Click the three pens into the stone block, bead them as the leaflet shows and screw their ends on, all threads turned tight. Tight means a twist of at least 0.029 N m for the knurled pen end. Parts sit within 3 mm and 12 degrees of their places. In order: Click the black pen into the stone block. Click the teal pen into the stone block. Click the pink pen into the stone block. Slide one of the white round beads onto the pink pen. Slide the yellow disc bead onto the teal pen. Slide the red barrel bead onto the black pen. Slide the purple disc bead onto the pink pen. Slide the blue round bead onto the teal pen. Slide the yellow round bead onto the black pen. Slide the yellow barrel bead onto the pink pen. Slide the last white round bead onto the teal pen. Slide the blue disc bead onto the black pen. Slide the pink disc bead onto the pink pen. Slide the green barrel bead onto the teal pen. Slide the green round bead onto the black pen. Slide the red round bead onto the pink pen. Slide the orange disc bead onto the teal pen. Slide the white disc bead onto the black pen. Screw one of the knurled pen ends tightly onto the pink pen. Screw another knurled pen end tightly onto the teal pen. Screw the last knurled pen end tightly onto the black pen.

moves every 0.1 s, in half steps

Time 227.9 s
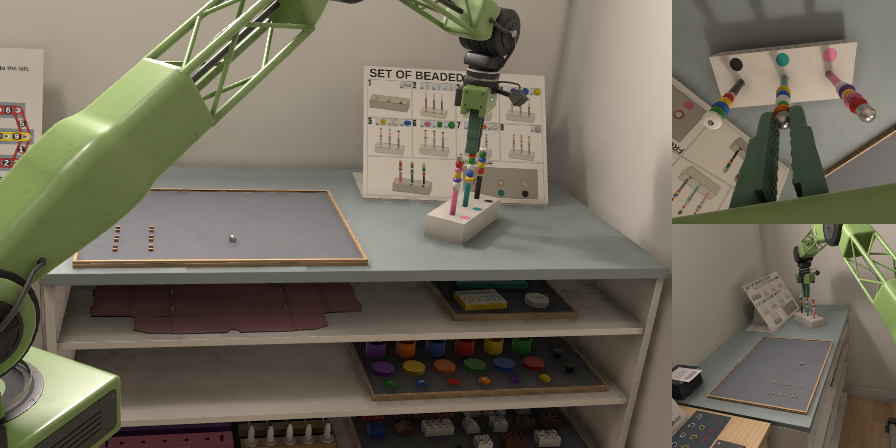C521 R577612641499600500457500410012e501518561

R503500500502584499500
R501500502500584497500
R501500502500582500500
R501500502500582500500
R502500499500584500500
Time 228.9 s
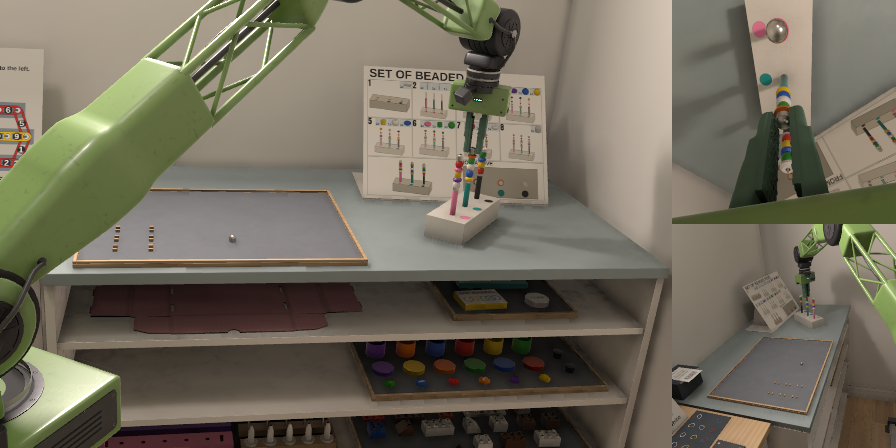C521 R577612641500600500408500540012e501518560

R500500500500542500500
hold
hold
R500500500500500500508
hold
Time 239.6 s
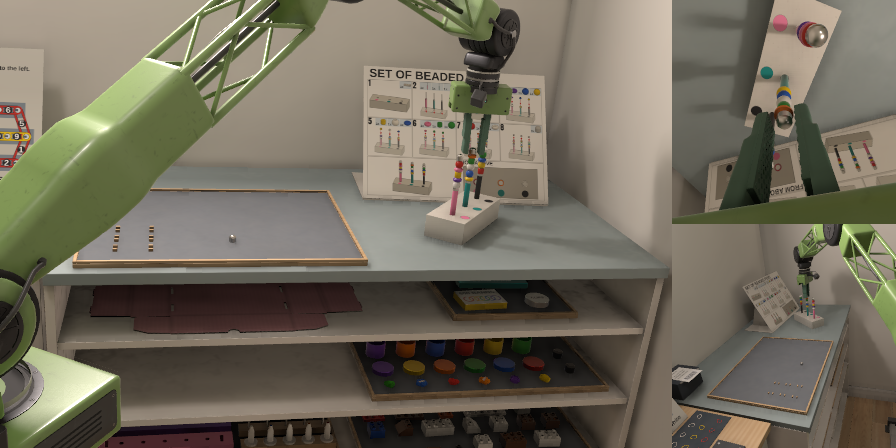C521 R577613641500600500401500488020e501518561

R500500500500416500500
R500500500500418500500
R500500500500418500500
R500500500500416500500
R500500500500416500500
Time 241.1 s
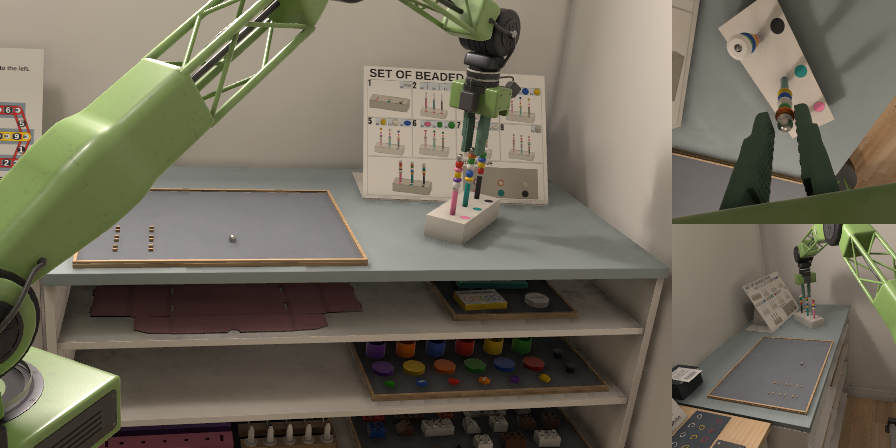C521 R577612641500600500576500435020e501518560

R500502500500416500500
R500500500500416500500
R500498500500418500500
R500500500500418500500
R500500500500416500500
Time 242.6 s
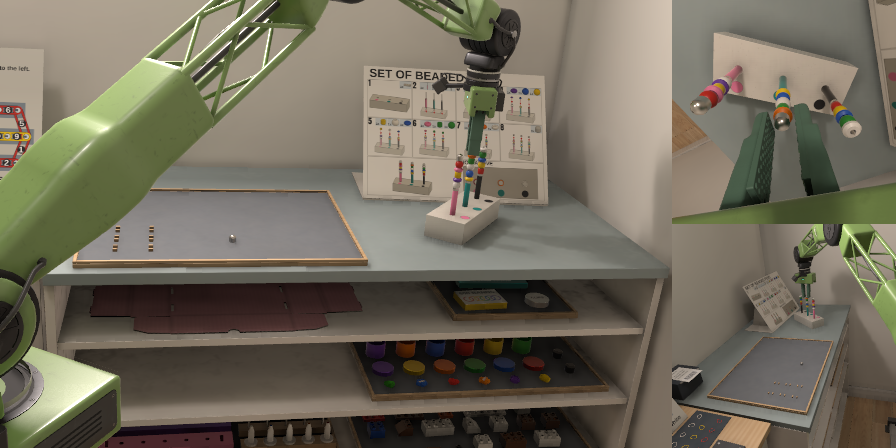C521 R577613641500600500497500600020e501518560

R500500500500418500500
R500500500500418500500
R500500500500444500500
R500500500500478500500
hold
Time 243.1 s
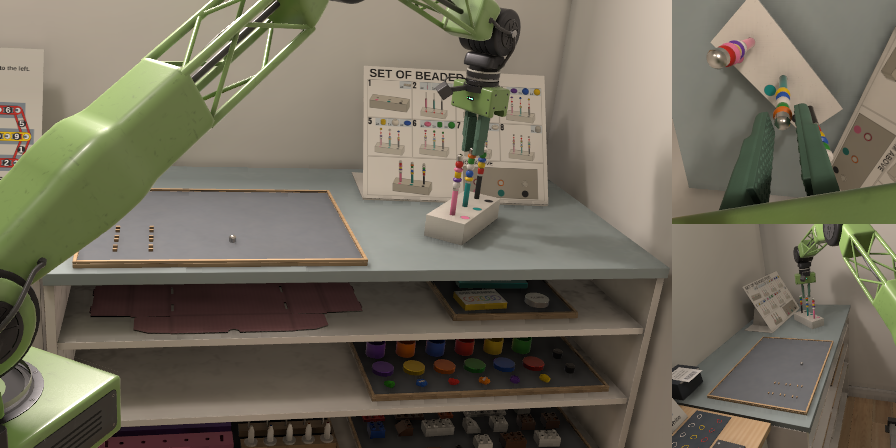C521 R577613641500600500445500583020e501518561

hold
R500500500500500500489
hold
hold
hold
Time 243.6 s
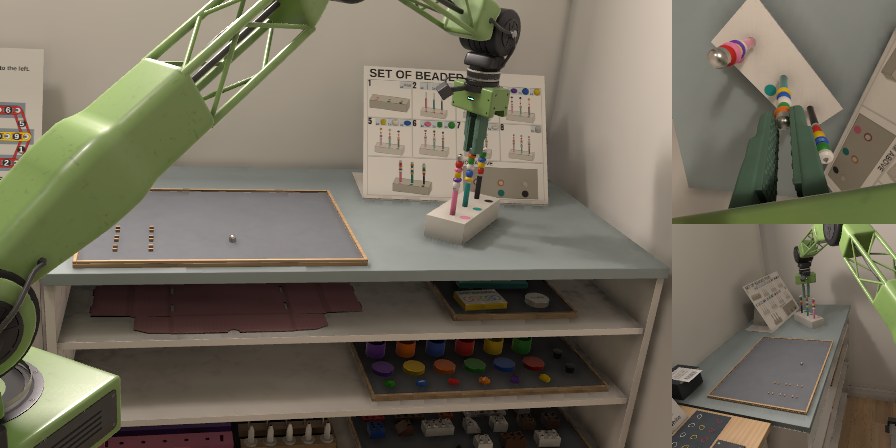C521 R577613641500600500445500583012e501518561

R500500500500512500500
R500500500500544500500
R500500500500570500500
R500500500500582500500
R500500500500582500500
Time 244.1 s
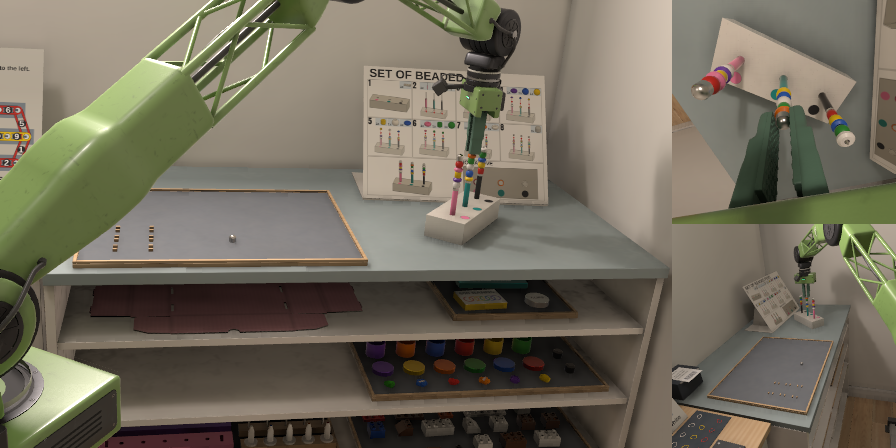C521 R577613641500600500486500599012e501518560

R500500500500582500500
R500500500500582500500
R498500501500582500500
R500500503500582500500
R500500503500582500500
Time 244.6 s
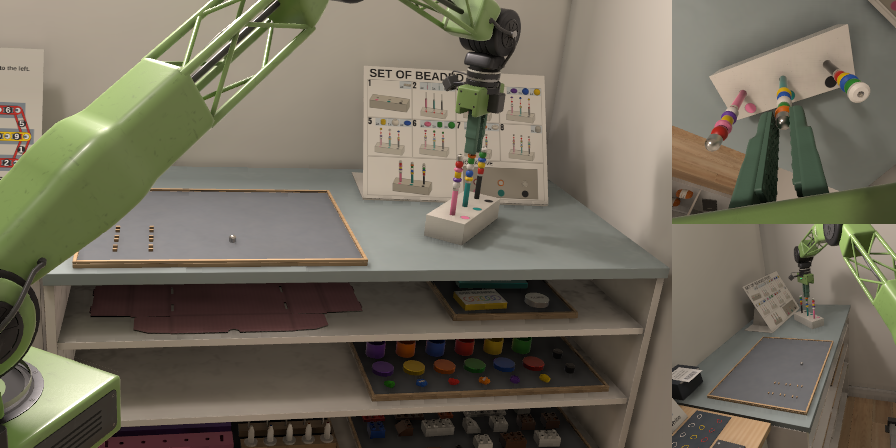C521 R577613641500600500564500577012e501518560

R500500500500582500500
R500500500500582500500
R500500503500582500500
R500500503500582500500
R500500503500582500500
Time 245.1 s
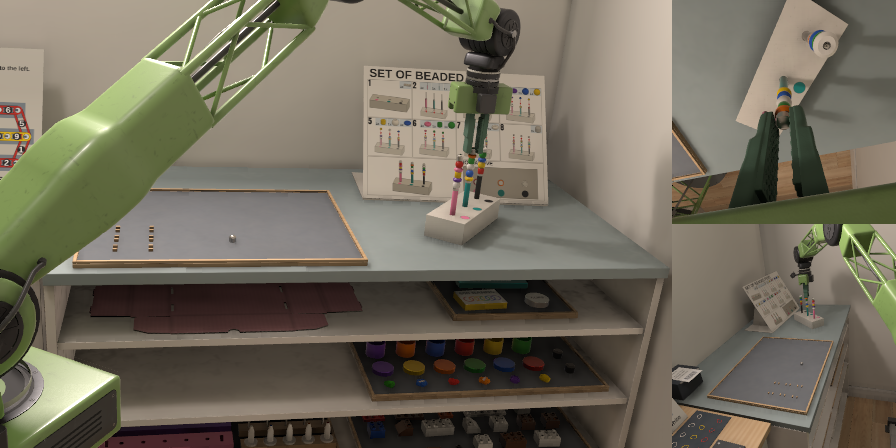C521 R577613641500600500599500512012e501518560

R501500502500584500500
R500500503500584500500
R498500501502582499500
R500500503502582499500
R501500502500582500500
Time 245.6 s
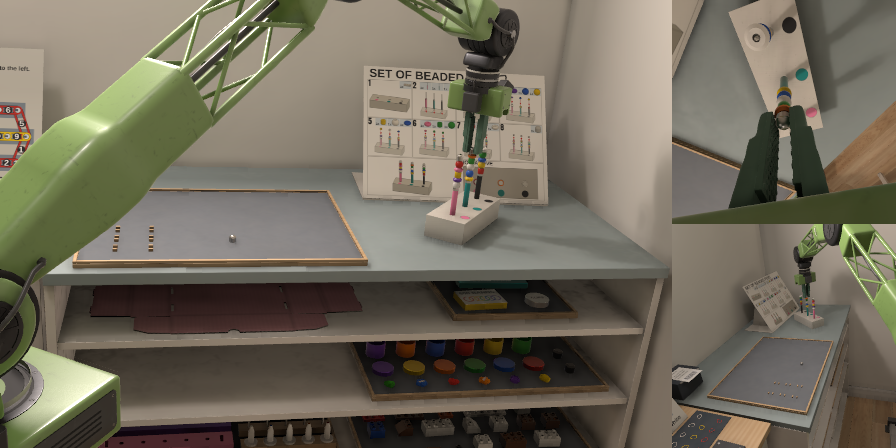C521 R577613641500600500580500440012e501518560

R501500502501582502500
R501500502502582499500
R501502502500582500500
R498502501500582500500
R500500500500582500500
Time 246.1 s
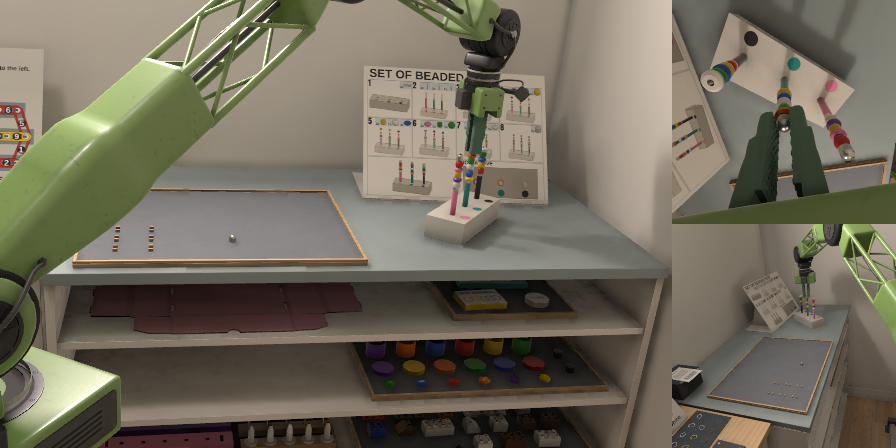C521 R577613641500600500517500401012e501518561

R498500501500584500500
R501500502500584500500
R500500500502582499500
R500502500502582499500
R500500503500582500500
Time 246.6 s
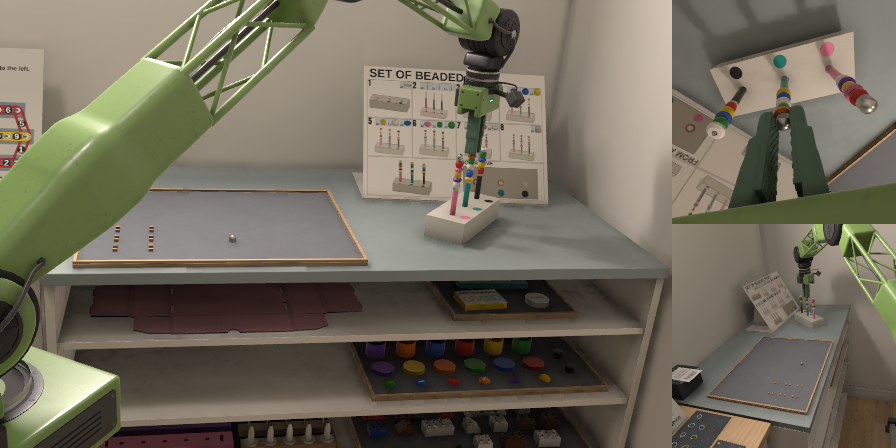C521 R577613641500600500444500417013e501518560

R501500502501584502500
R500500500502576499500
R500500500502546499500
hold
hold
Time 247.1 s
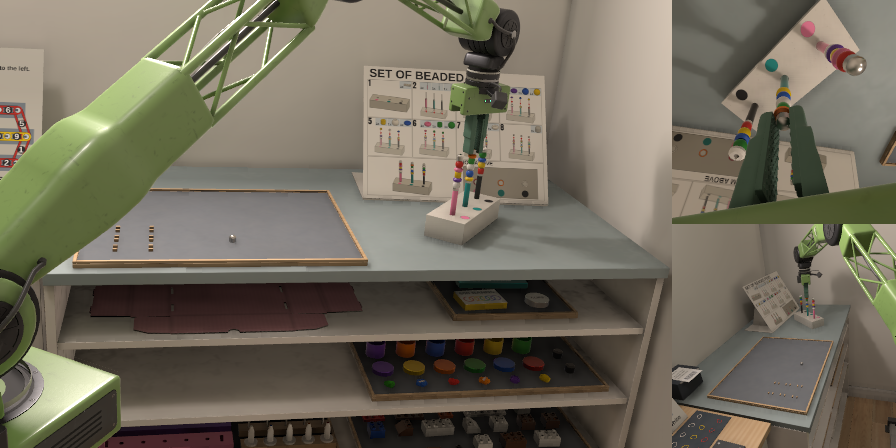C521 R577613641500600500414500448012e501518560

hold
R501500502500500500512
hold
hold
hold
R500494500
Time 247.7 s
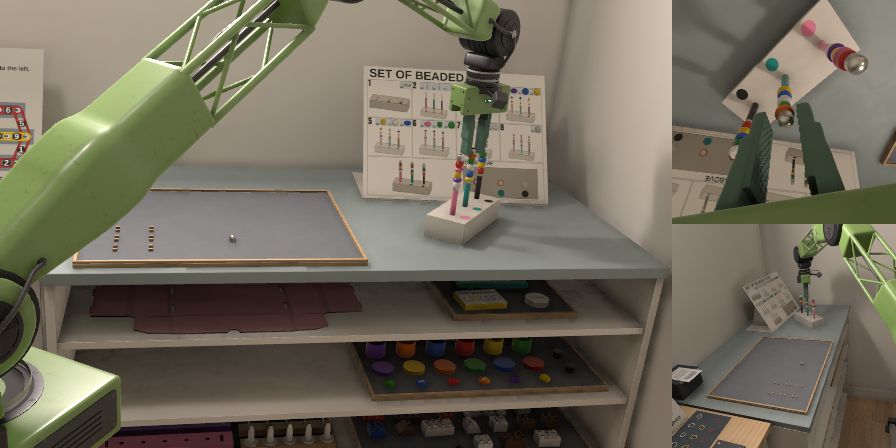C521 R577613642500600500414500448024e501518561

R500474500
R493452495
R464446483
R433454471
R408472463500498500500
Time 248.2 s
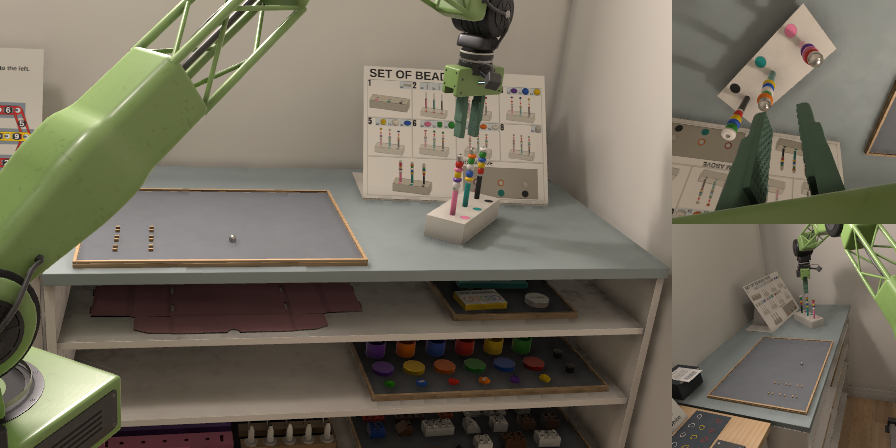C521 R570603638500600500414500448024e494508556

R399494460500494500500
R399508460498484501500
R405514460498474501500
R422520467498466501500
R435520474500462500500
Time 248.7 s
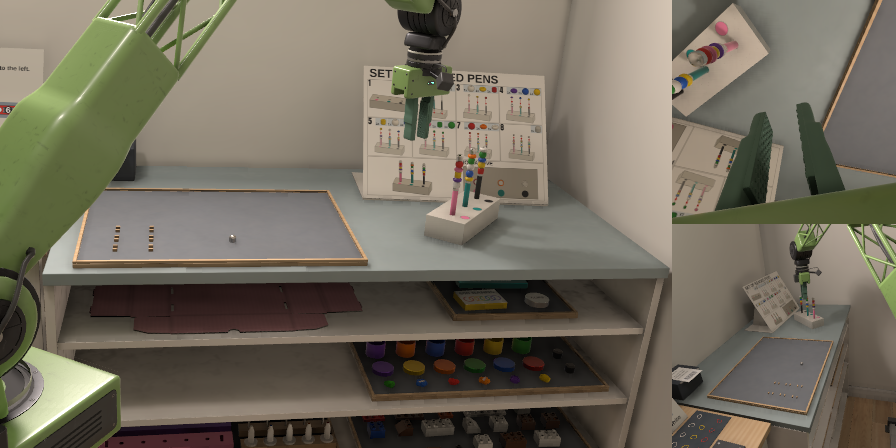C521 R545604628501600500425500434024e479490548

R446522478500460500500
R446522478498460501500
R445522479498462501500
R444522477500462500500
R445522476500460500500
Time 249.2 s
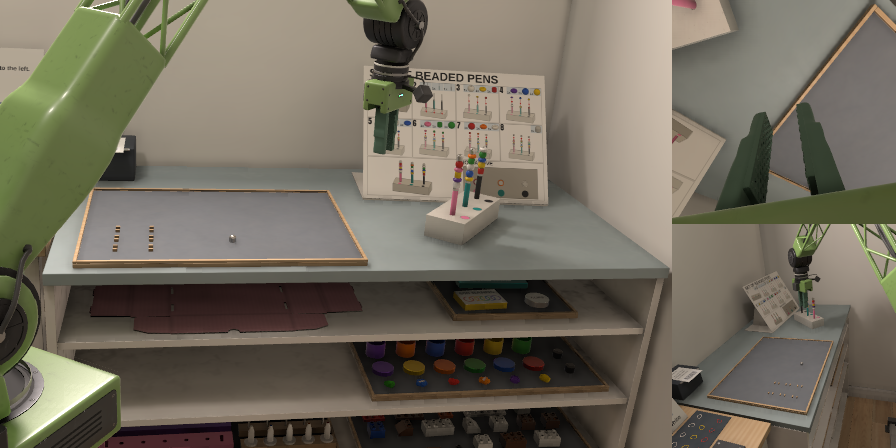C521 R530610622501600500453501412024e471484545

R446522478498460501500
R445522479498462501500
R444524477500462500500
R445524476501462502500
R445522476500462503500
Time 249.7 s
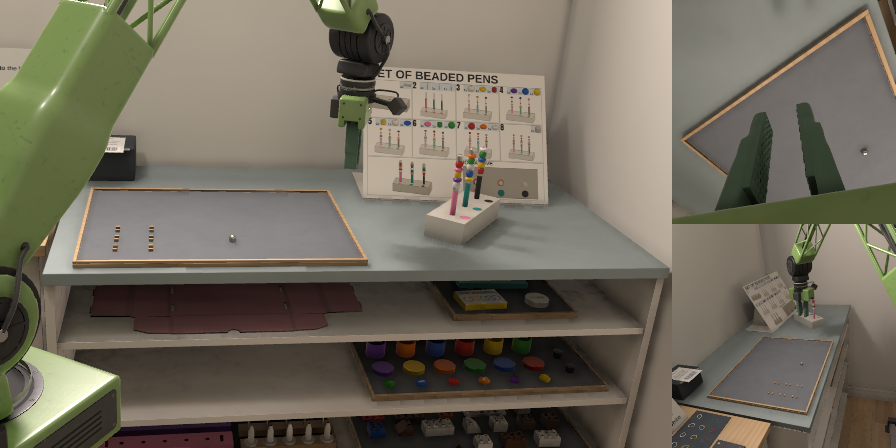C521 R517616617501600500484500401024e464479543

R446522478498460501500
R444522477500460500500
R445522476500462500500
R445522476500462500500
R445522479500462500500
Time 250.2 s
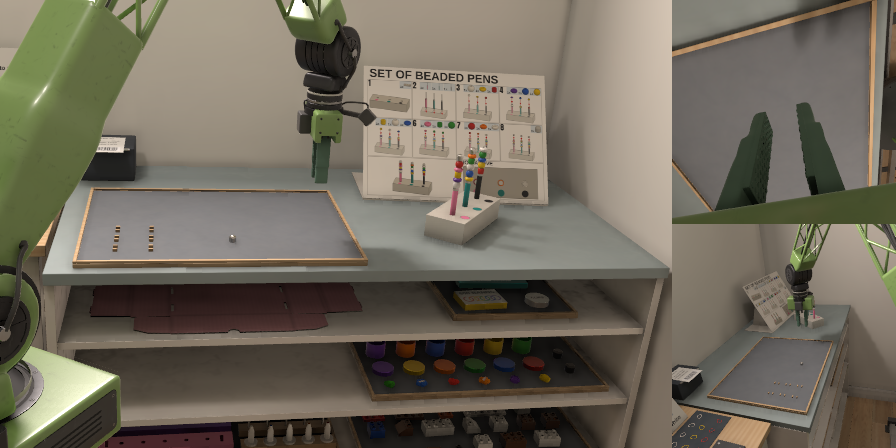C521 R501623610500600500524500403024e458476542

R446522478500462500500
R446522478498460501500
R444522477498460501500
R444522477500462500500
R445522476500462500500
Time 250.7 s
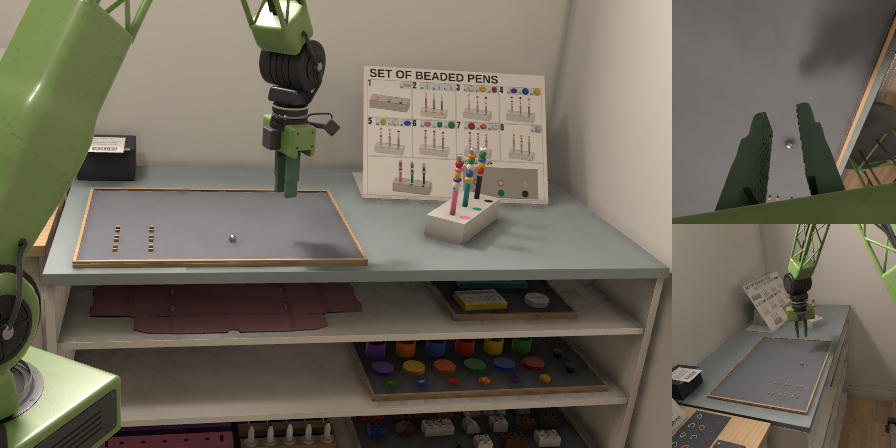C521 R486629604500600500557500418024e451474542

R446522478500462500500
R444524477500462500500
R437536475498464501500
R435546474498470501500
R449546478500482500500
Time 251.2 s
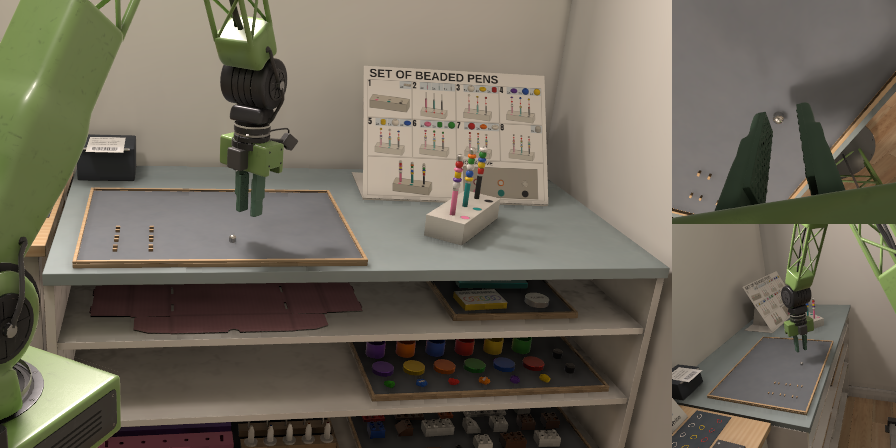C521 R471638597500600500581500441024e446474545

R464536483500492500500
R482520492
hold
R500500500
hold
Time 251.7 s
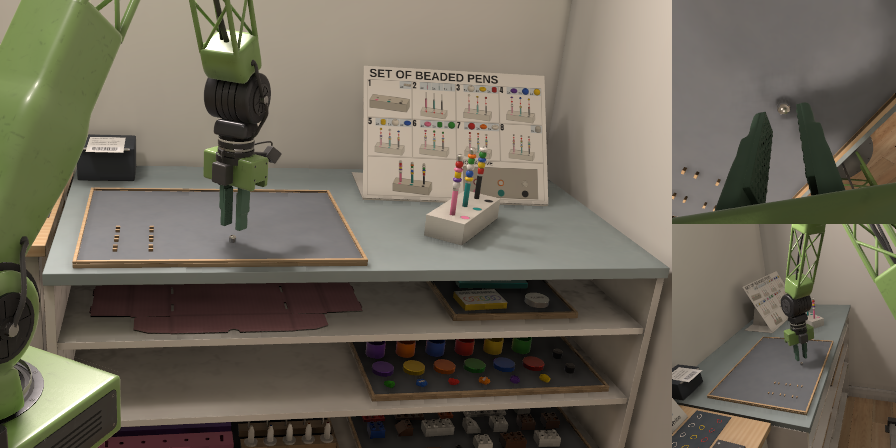C521 R466642595500600500583500444024e444475548

hold
R500502500
R500514500
R499526498
R499530498
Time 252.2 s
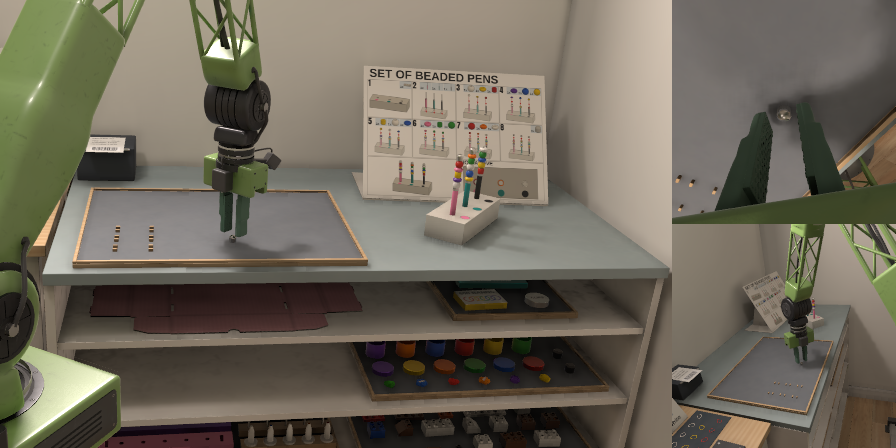C521 R466646595500600500583500444024e445477551

R497526497
R499518498
R500510500
hold
hold
R500500500500500500486
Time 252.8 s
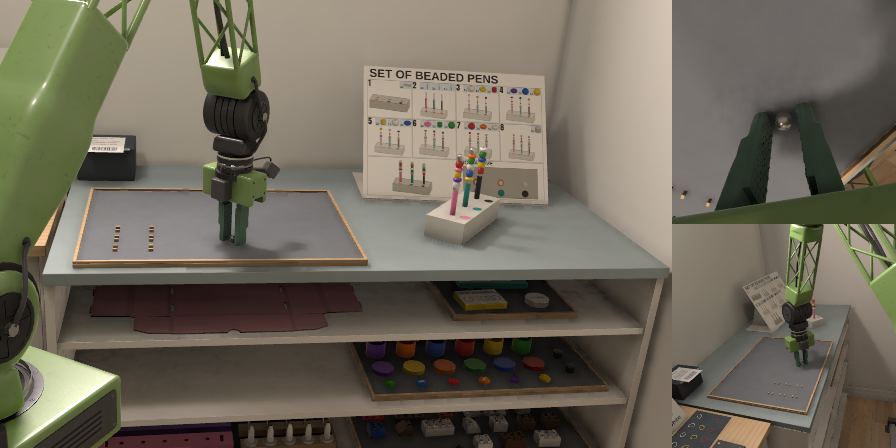C521 R466649595500600500583500444024e447480554

hold
hold
hold
R500488500
R500464500500500500497
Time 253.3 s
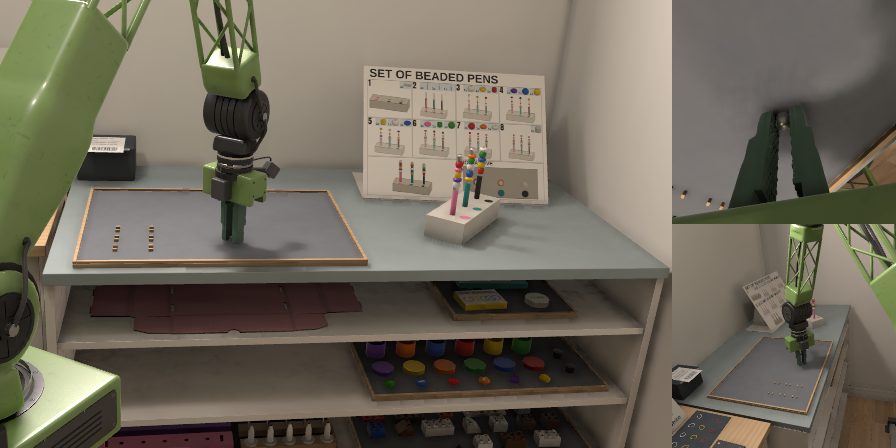C521 R466649595500600500583500444012e446479553

R508438503500496500500
R523420512500488500500
R544422523500478500500
R561442532500470500500
R574464537500464500500
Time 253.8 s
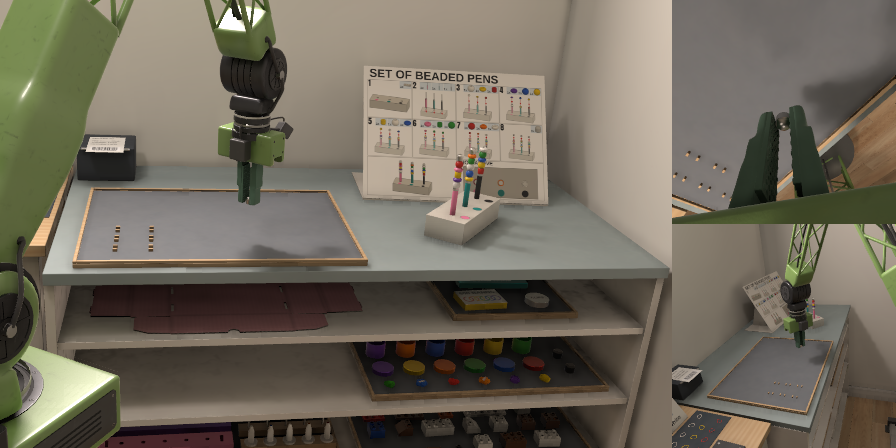C521 R474631599500600500590500456012e445472542

R578474538500462500500
R578476538500462500500
R576480540500462500500
R576478540500462500500
R576476540502462499500
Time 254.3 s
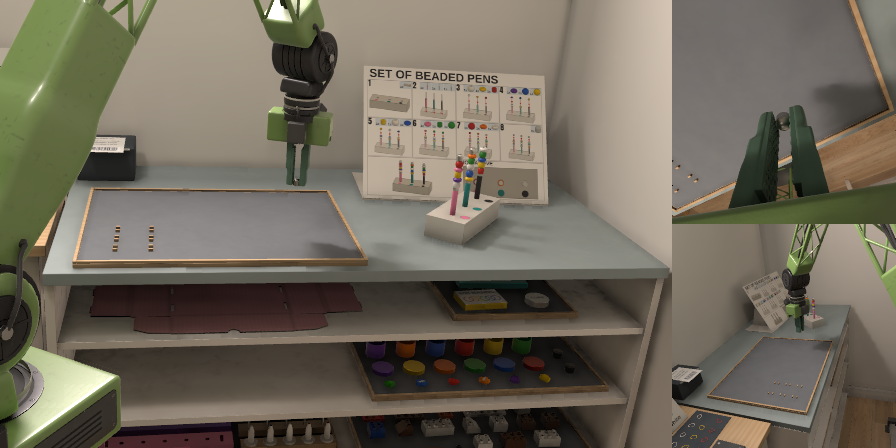C521 R494624610499600500600501491012e455475543

R578478538502462499500
R575478538500462500500
R575478538500462500500
R575478538502462499500
R575478538502464499500
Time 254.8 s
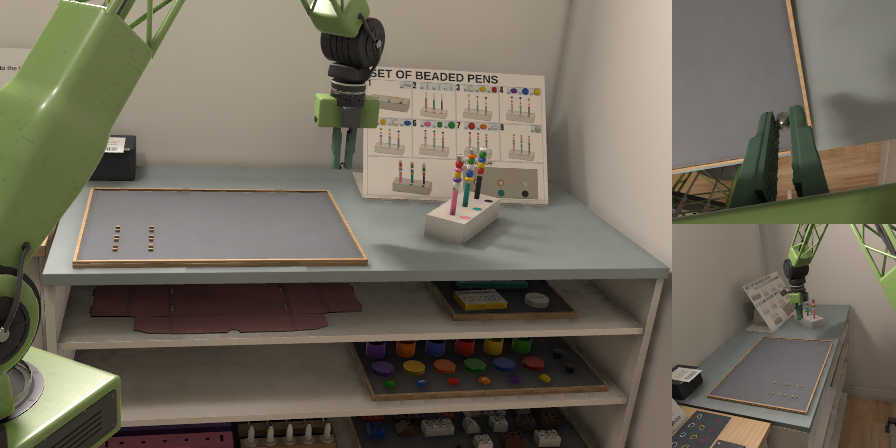C521 R515618620499600500597501526012e464481546

R577478537500464500500
R578478538500462500500
R575476538502462499500
R575478538500462497500
R575478538500462497500
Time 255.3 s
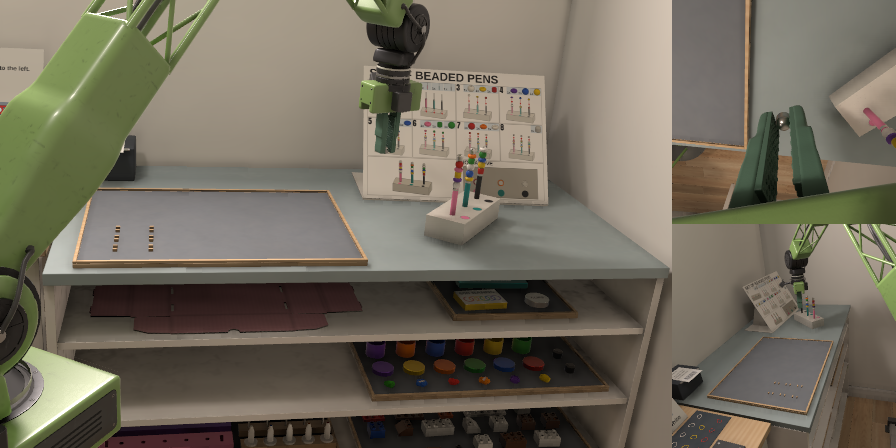C521 R535612630500600500582500557012e475490551

R576478540500462500500
R577476537500464500500
R579480540502464499500
R583482545502464499500
R590488546500470500500
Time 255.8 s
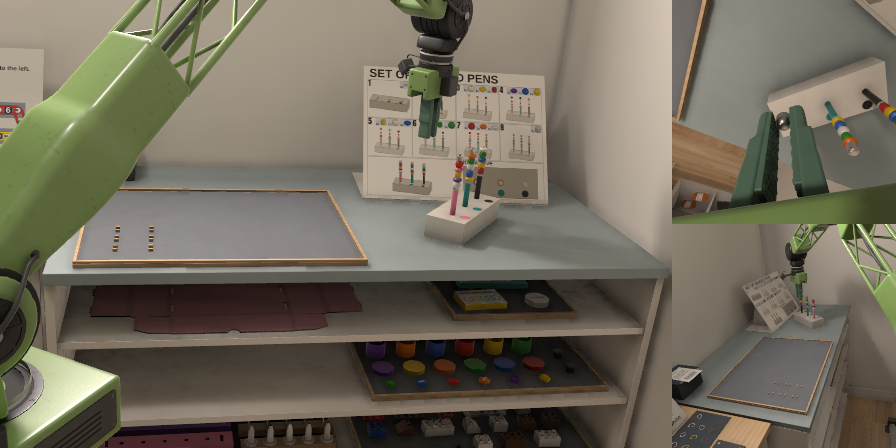C521 R556605641500600500558500582012e487503557

R597500548500480500500
R597508548502490499500
R596514550502496499500
R582516543
R563514530
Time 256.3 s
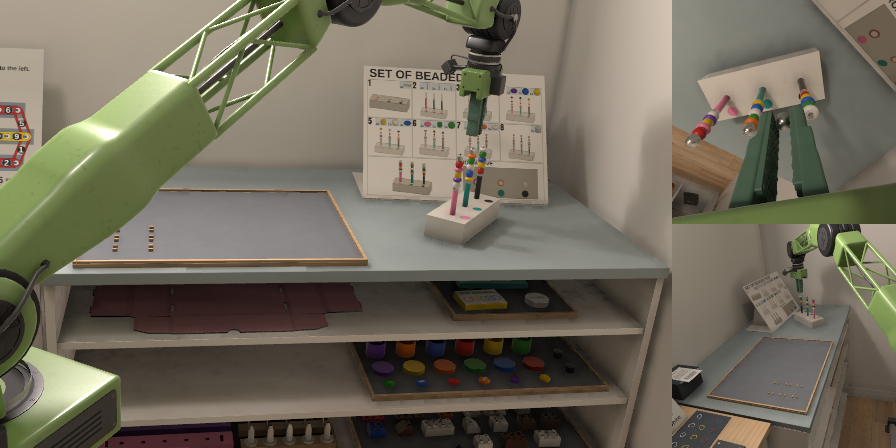C521 R581607653500600500549500587012e504530568

R537508518
hold
R503502503
hold
hold
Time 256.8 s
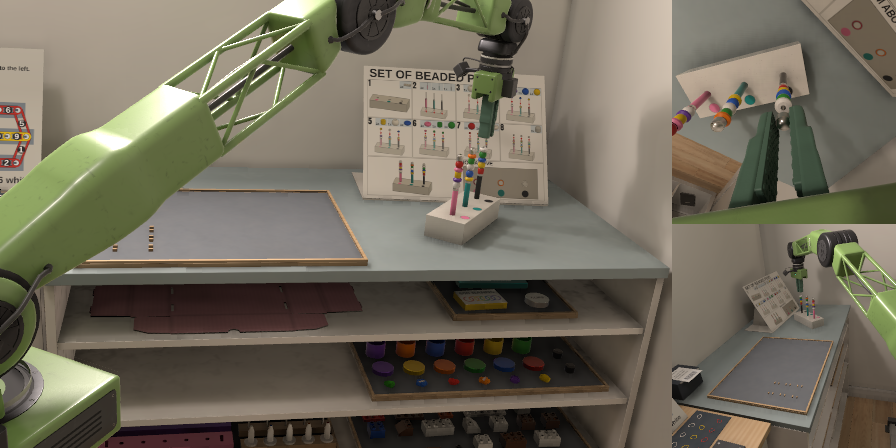C521 R585608655500600500549500587012e507537570

hold
hold
R500500503
hold
hold
hold
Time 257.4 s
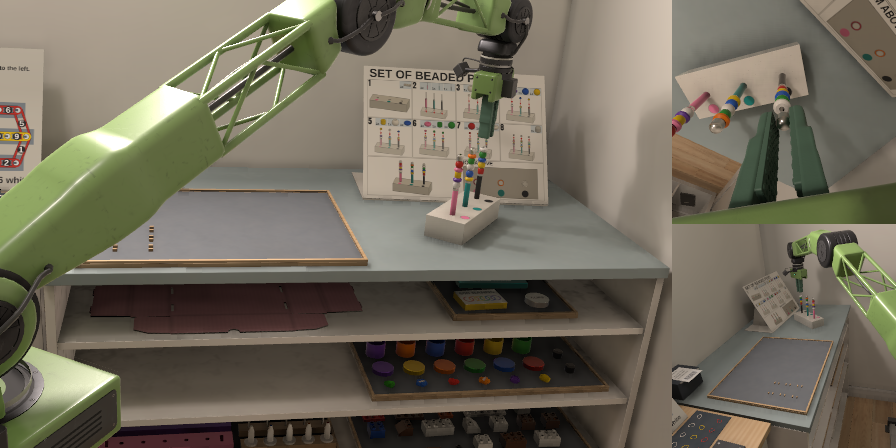C521 R585608656500600500549500587012e507538571

R502510499
R502520499
R502520499
R500516500
R499514498
